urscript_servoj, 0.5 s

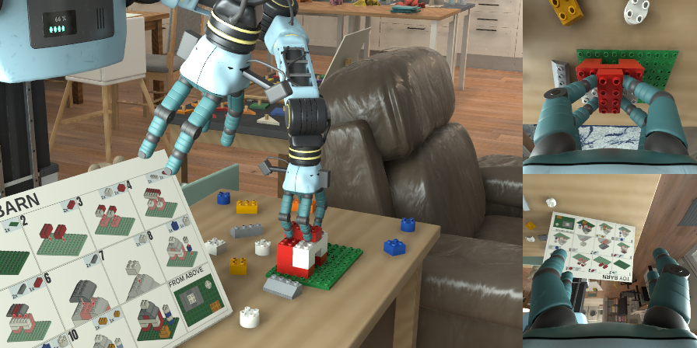R joints 106 24 -116 51 120 -107 108, 531 -236 380, -39 -4 -92, 10 -99 0, 112, tips 19 -66 131, 19 66 131, -19 66 131, -19 -66 131. L joints 65 53 -102 97 69 -61 -34, 428 251 82, 1 -1 -100, -10 100 -1, 24, tips 18 20 130, 19 -20 130, -19 -20 130, -19 20 130. Torso joints 792. Base. Camera 1071 -958 626, -50 81 -30, 85 52 1
servoj([1.8486, 0.4130, -2.0195, 0.8914, 2.1027, -1.8622, 1.8799]) # right
rq_move(0) # right
set_thumb([0.019, -0.066, 0.131]) # right
set_index([0.019, 0.066, 0.131]) # right
set_middle([-0.019, 0.066, 0.131]) # right
set_ring([-0.019, -0.066, 0.131]) # right
servoj([1.1379, 0.9270, -1.7731, 1.6890, 1.2070, -1.0621, -0.5899]) # left
rq_move(199) # left
set_thumb([0.018, 0.020, 0.130]) # left
set_index([0.019, -0.020, 0.130]) # left
set_middle([-0.019, -0.020, 0.130]) # left
set_ring([-0.019, 0.020, 0.130]) # left
set_torso([0.792])
set_base([0.000, 0.000, 0.0000])

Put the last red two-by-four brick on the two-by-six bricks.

servoj([1.8514, 0.4156, -2.0191, 0.8974, 2.1031, -1.8619, 1.8829]) # right
servoj([1.1582, 0.9492, -1.7643, 1.7269, 1.2156, -1.0915, -0.5852]) # left
rq_move(172) # left
set_thumb([0.019, 0.026, 0.130]) # left
set_index([0.019, -0.027, 0.130]) # left
set_middle([-0.019, -0.026, 0.131]) # left
set_ring([-0.019, 0.025, 0.130]) # left
set_base([0.000, 0.000, -0.0004])
